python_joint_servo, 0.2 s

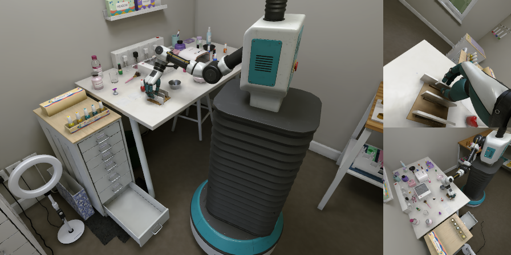R joints 46 -4 63 38 -93 -71, 592 -75 785, 1 9 -100, 18 98 9, 13, tips 15 33 125, 23 61 125, 7 60 126, -10 40 66, -21 39 60. Torso joints 299. Base. Camera -109 850 1456, 35 -70 -62, -89 -45 1
arm.servo_j([0.798, -0.064, 1.108, 0.668, -1.630, -1.239])
arm.gripper.move(0.013)
arm.move_thumb(0.015, 0.033, 0.125)
arm.move_index(0.023, 0.061, 0.125)
arm.move_middle(0.007, 0.060, 0.126)
arm.move_ring(-0.010, 0.040, 0.066)
arm.move_little(-0.021, 0.039, 0.060)
torso.move(0.299)
base.move(0.000, 0.000, 0.000)

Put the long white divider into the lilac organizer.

arm.servo_j([0.798, -0.064, 1.110, 0.667, -1.631, -1.238])
arm.gripper.move(0.007)
arm.move_thumb(0.015, 0.039, 0.125)
arm.move_index(0.023, 0.057, 0.125)
arm.move_middle(0.007, 0.054, 0.126)
arm.move_little(-0.022, 0.039, 0.060)
